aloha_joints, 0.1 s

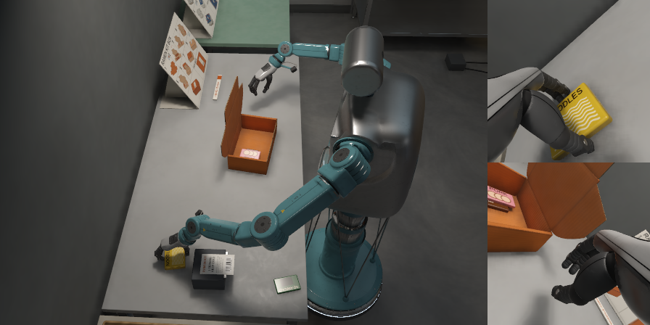R joints 34 59 -31 78 100 -53 -55, 516 -385 124, 12 13 -98, 68 71 18, 32, tips 15 24 125, 21 71 125, 4 71 125. L joints 57 48 -76 60 38 -39 60, 583 452 14, 1 1 -100, -91 -42 -2, 79, tips 15 0 124, 21 -101 126, 4 -89 125. Torso joints 366. Base. Camera 51 1148 1485, 22 -61 -76, -95 -32 -2
[0.987, 0.833, -1.322, 1.043, 0.672, -0.677, 1.054, 0.83, 0.015, 0.000, 0.124, 0.021, -0.101, 0.126, 0.004, -0.089, 0.125, 0.590, 1.025, -0.543, 1.356, 1.750, -0.932, -0.963, 0.34, 0.015, 0.024, 0.125, 0.021, 0.071, 0.125, 0.004, 0.071, 0.125, 0.366, 0.000, 0.000, 0.000]

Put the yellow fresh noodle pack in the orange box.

[0.987, 0.832, -1.322, 1.041, 0.668, -0.675, 1.056, 0.82, 0.015, -0.003, 0.125, 0.021, -0.102, 0.126, 0.004, -0.088, 0.125, 0.590, 1.025, -0.543, 1.356, 1.750, -0.932, -0.963, 0.34, 0.015, 0.024, 0.124, 0.021, 0.071, 0.125, 0.004, 0.071, 0.125, 0.366, 0.000, 0.000, 0.000]
